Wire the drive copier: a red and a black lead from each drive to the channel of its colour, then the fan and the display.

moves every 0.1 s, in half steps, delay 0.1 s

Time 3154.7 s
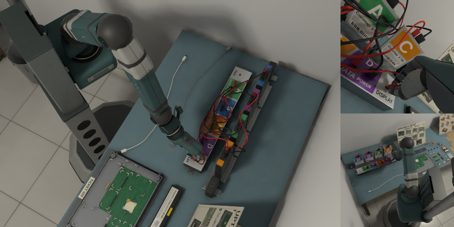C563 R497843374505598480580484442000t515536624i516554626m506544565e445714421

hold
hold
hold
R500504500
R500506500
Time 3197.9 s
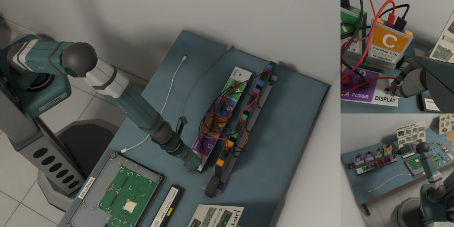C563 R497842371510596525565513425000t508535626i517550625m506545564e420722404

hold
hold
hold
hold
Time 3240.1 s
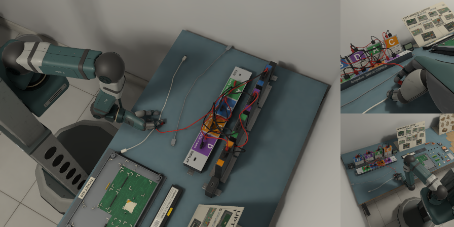C563 R461852421585538537544488411012t515527625i515565625m506544574e433755418

R495504487503504506500
R495504487503504506500i498504500
R494504486505504507500
hold
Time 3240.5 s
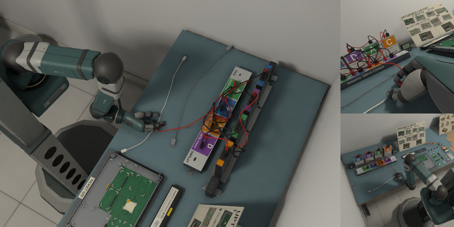C563 R460852419585540535542491410013t515527625i515567625m506544574e432753417

hold
hold
R495506493500502500500i497503500
R493506490
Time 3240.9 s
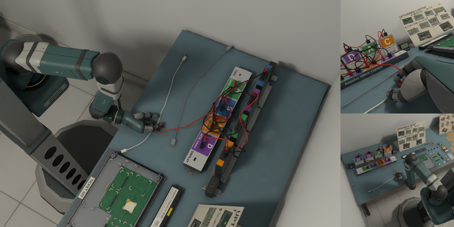C563 R460852417585540534541491409013t515527625i515567625m506544574e432753416

R491506489500504500500
R490506488500504500500
R490504488500504500500
R491504489500504500500i498502501
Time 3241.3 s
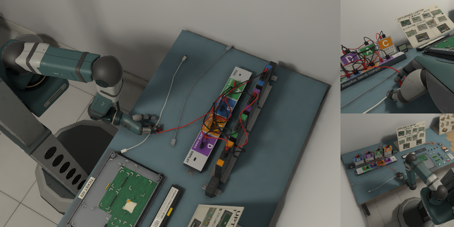C563 R458852415586540532539490408013t515527625i515567625m506544574e431755414

hold
hold
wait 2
R494504495504502504500i499501500
R490504491509504505500
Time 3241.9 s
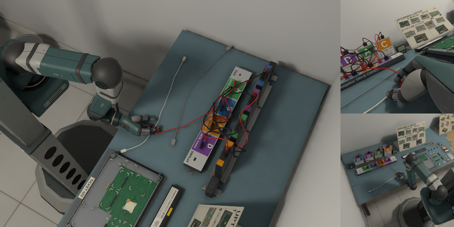C563 R458852415586539531538490408013t515527625i515567626m506544574e431755413

R488504489510506507500
R490504488512506508500
R488504489512506508500
R488506489510506507500
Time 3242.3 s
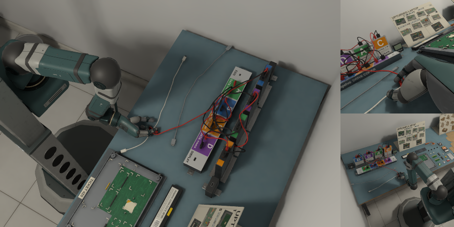C563 R456852413586541531535497406013t515527625i515566626m506544574e430752412

Ri498502500
R494506497504502504500
Ri497503500
Ri497504500
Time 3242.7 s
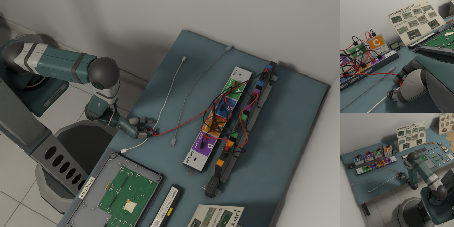C563 R455852412586541531533501406012t515527625i516565625m506544574e430751411

R497508500t500502500i498501500
R505508507503498503500t500505499i500496499m500500499
R515508516504496501500t500509498i500492498m500500497
R524506525504494501500t501512497i501489497
R527500530504492501500m500500497
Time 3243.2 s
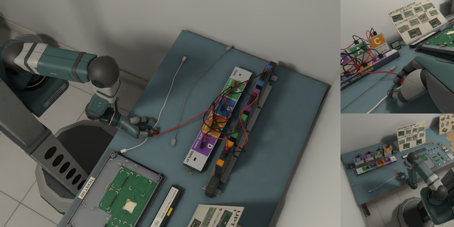C563 R457853414585541533535502406004t515533623i516560624m506544572e430750414

R528482529504492501500t501507498i501494498m500500497
R531464523503492503500m500500497
R530456509499494510500t499491503i499509503m500500502
R525460493498496520500i498509503m500501503
